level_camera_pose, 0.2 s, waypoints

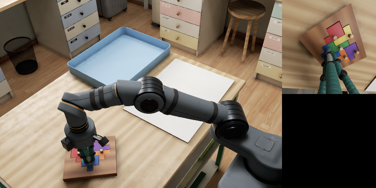R -236 921 623, 1 100 -1, -32 1 95, 15. Camera 957, -3 68 73, 100 5 0
R441730406501600499468501595015

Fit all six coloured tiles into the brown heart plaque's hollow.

R441730406501600499469501595021
